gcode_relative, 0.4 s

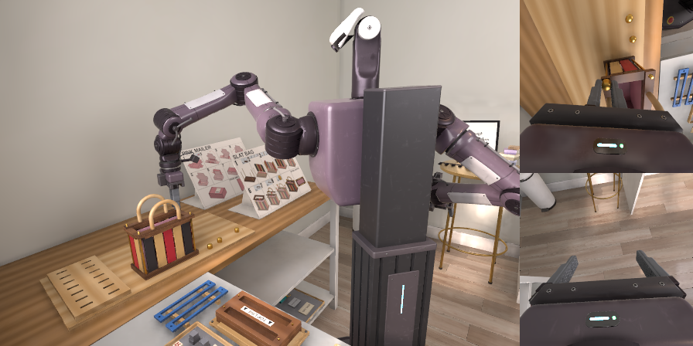R 323 -478 -6, 40 -55 -73, -81 -59 0, 110. L 263 564 171, 0 1 -100, -93 -37 0, 17. Base. Camera -743 419 542, 95 -14 -27, -16 -98 -6

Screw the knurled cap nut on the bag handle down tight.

T2 G91 G1 X0.1 Y0.0 Z0.1 A0.0 B-0.1 C-51.4 S0.0
